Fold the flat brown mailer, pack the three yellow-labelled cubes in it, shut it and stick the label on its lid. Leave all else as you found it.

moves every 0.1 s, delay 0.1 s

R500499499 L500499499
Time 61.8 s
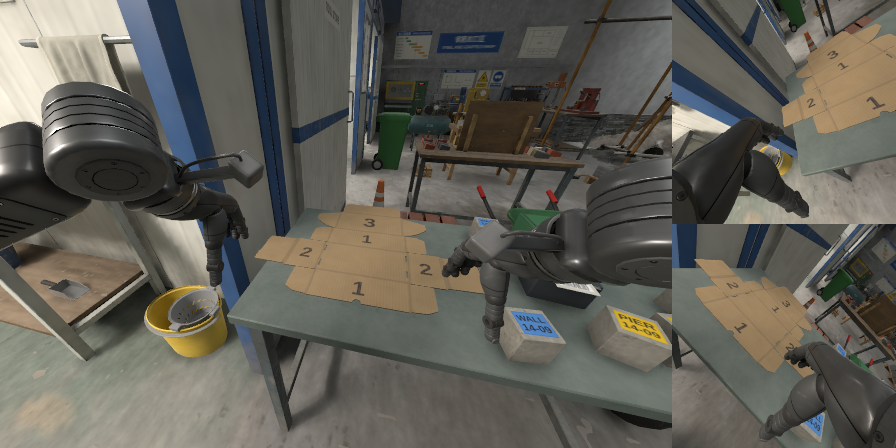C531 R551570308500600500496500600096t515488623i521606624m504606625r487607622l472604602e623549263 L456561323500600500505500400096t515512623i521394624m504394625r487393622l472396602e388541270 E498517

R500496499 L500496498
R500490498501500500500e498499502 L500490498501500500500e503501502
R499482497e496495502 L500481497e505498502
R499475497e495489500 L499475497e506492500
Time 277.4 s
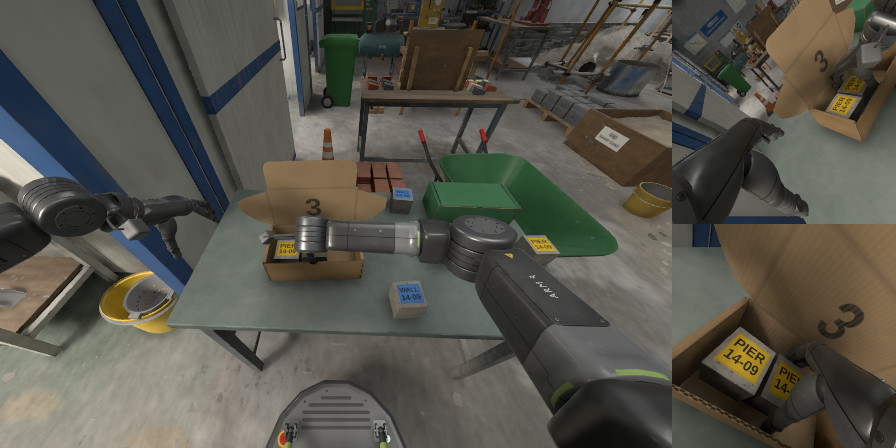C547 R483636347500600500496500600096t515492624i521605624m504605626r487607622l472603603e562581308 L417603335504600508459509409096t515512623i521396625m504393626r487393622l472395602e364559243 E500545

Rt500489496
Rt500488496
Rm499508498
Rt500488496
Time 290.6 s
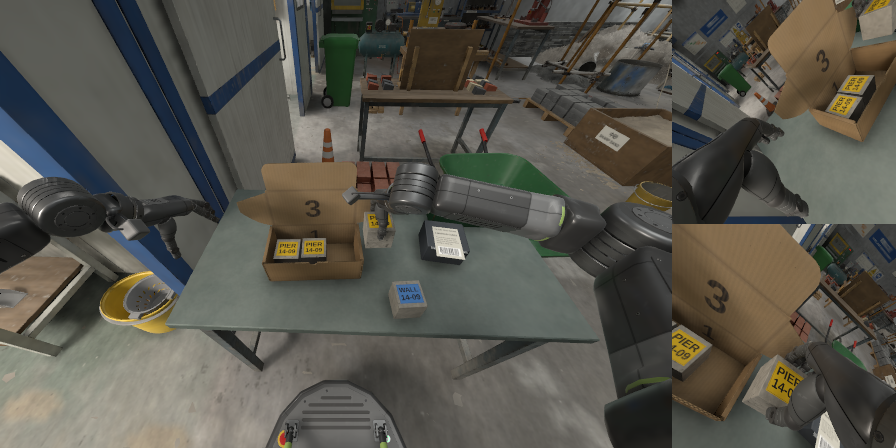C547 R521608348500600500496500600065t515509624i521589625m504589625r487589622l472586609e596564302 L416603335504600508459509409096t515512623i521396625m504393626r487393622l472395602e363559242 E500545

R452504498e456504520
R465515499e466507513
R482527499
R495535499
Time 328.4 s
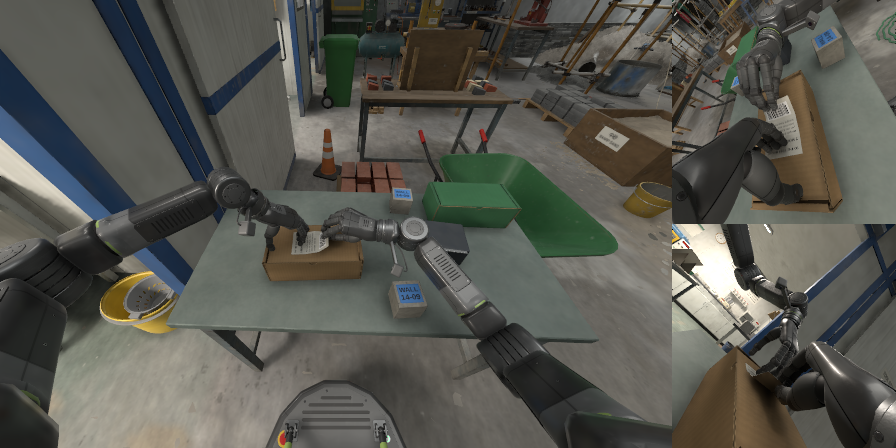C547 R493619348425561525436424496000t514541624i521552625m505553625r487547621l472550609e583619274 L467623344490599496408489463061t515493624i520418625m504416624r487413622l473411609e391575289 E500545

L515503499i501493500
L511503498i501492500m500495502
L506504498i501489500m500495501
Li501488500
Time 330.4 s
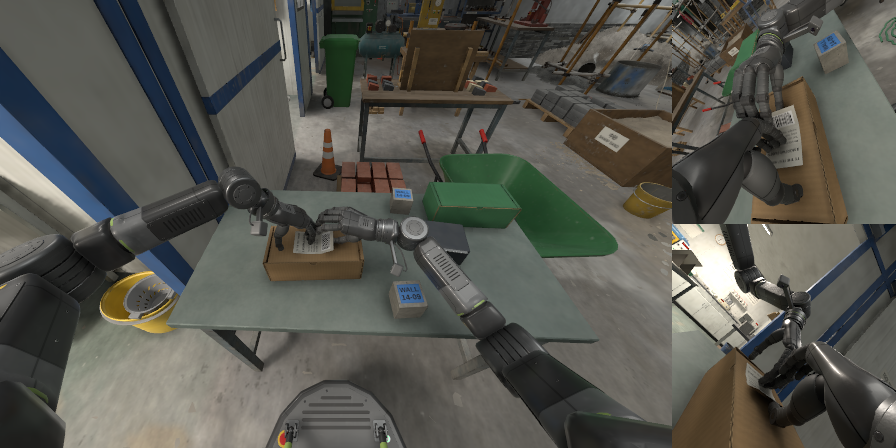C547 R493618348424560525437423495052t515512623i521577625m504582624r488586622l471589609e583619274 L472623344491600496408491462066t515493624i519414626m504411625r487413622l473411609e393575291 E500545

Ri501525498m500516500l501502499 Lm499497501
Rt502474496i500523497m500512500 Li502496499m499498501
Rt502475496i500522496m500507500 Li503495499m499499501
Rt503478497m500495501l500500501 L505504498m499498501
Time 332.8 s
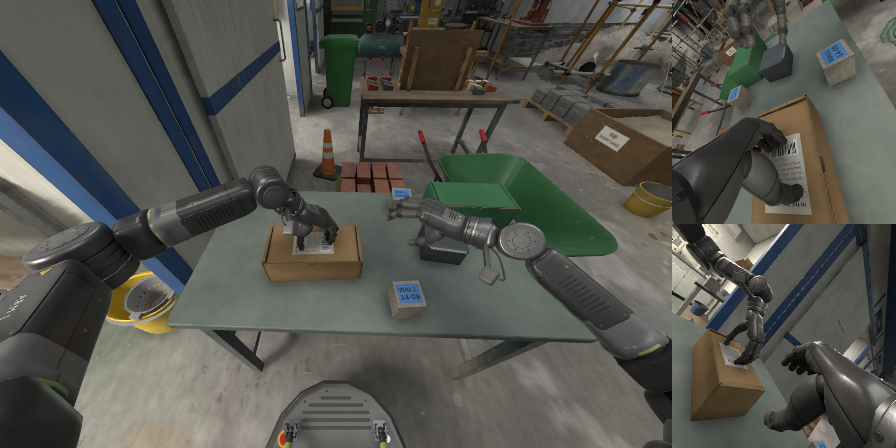C547 R544602339450578538437437545073t515503624i521591625m504591625r488591622l472593608e628589247 L487623344489599496408489463065t515493624i521413625m504414625r487413622l473411609e403575299 E500545

R504498498e505491497 L490468498499499500500i500501500m500496500
R498499500500500500500 L478466497500498499500m500504499
L464474494501496498500m500506499
L453481492501495498500
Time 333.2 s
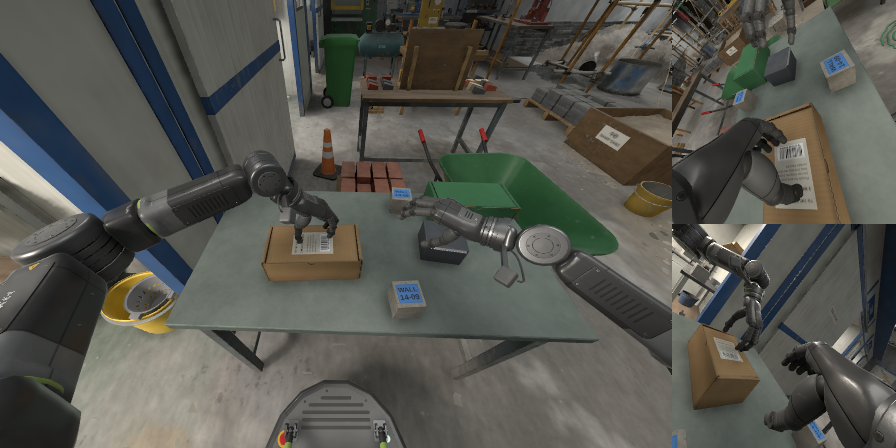C547 R546601338451578538438438549073t515503624i521591626m504591625r488591622l472593608e629586246 L482612343489599496408489461067t515493624i521413625m504410626r487413622l473411609e397570296 E500545

R499499498 L445487490501494497500e459493467
L444490490501493497500e459491463
L444490491501493497500
L444490491501493498500
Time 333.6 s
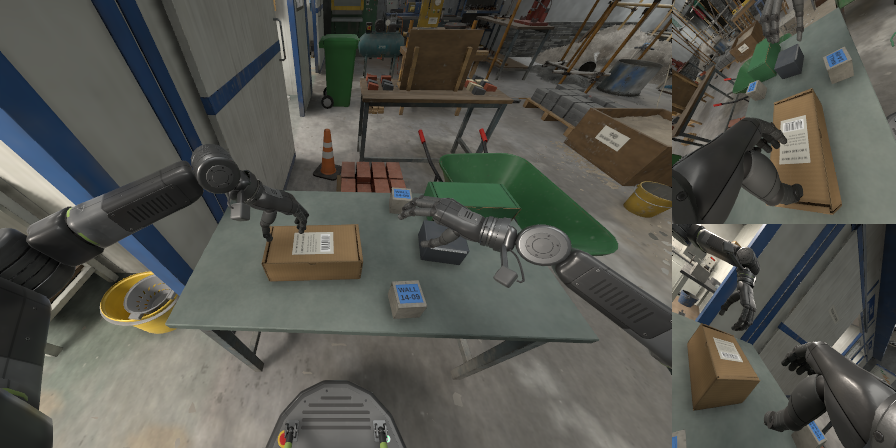C547 R546601338451579538438438549073t515503624i521591626m504591625r488591622l472593608e629586246 L459606339494600497412494452065t515493624i521414625m504413626r487413622l473411609e381567282 E500545

L443490491502493498500
L444491490502493497500
L444490490501493497500
L444490490501493497500
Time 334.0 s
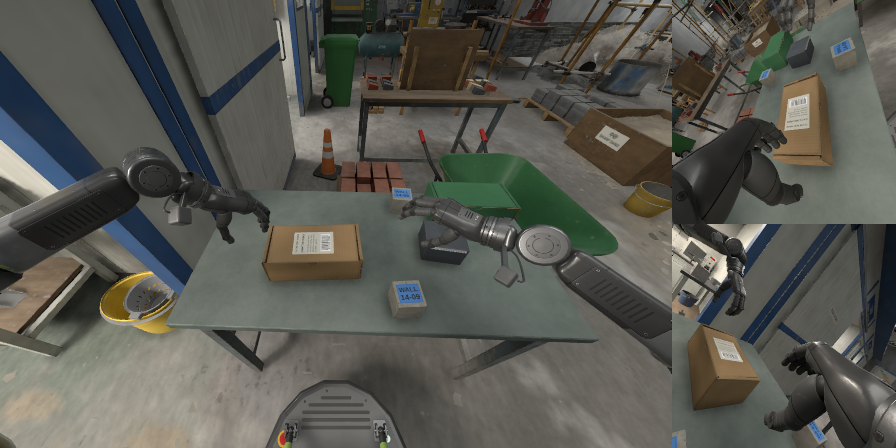C547 R546601338451579538438438548073t515503624i521591626m504591625r488591622l472593608e629586246 L440603336498600499417498445065t515493624i521414625m504413626r487413622l473411609e370564264 E500545

L456492493501495498500
L476496496
hold
hold
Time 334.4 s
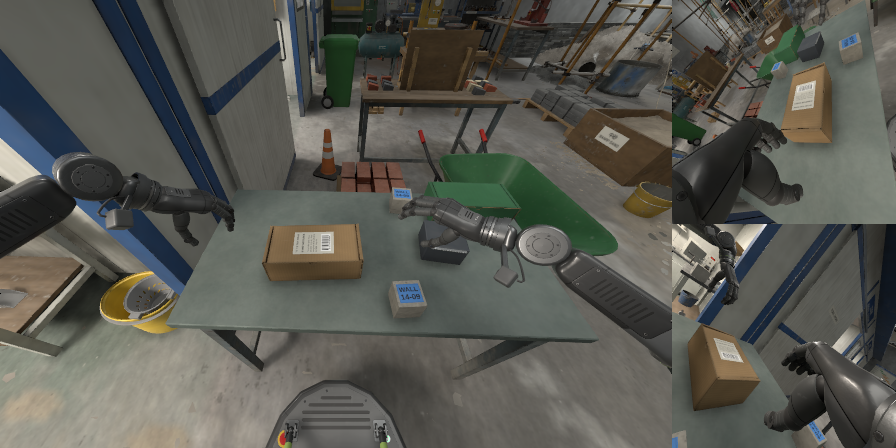C547 R547601338451579538438438548073t515503624i521591626m504591625r488591622l472593608e630586246 L426601334501600500420501440065t515493624i521414625m504413626r487413622l473411609e366561256 E500545

L501499501
hold
hold
hold
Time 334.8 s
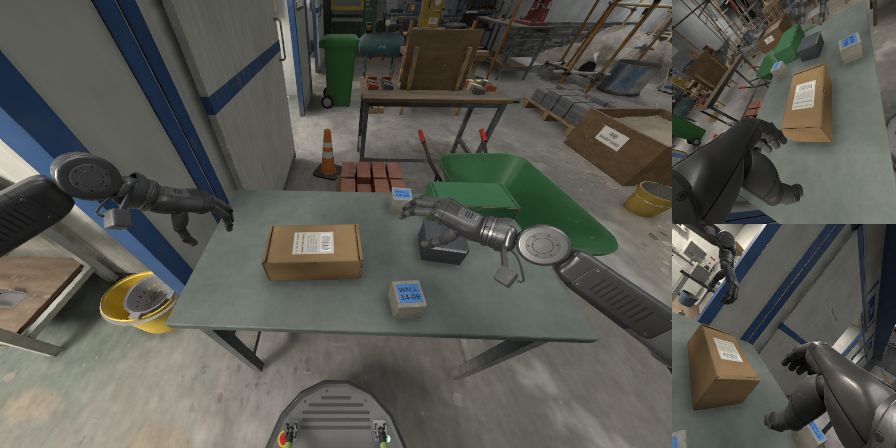C547 R546601338451579538438438548073t515503624i521591626m504591625r488591622l472593608e629586246 L426601334500600500420500440065t515493624i521414625m504413626r487413622l473411609e366561256 E500545

hold
hold
hold
hold
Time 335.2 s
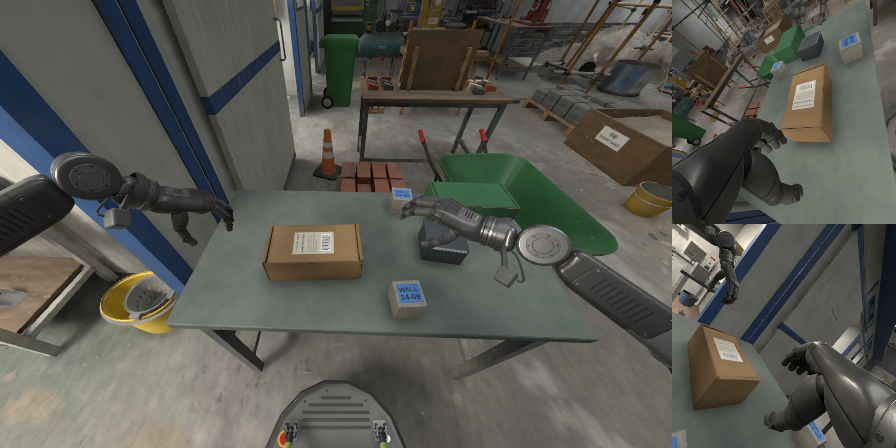C547 R546601338451579538438438548073t515503624i521591626m504591625r488591622l472593608e630586246 L426601334500600500420500440065t515493624i521414625m504413626r487413622l473411609e366561256 E500545

hold
hold
hold
hold
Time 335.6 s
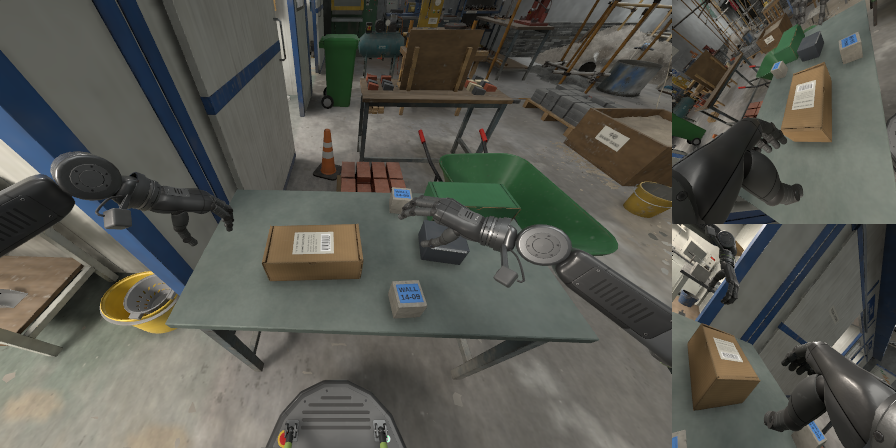C547 R546601338451579538438438548073t515503624i521591626m504591625r488591622l472593608e630586246 L426601334500600500420500440065t515493624i521414625m504413626r487413622l473411609e366561256 E500545

done
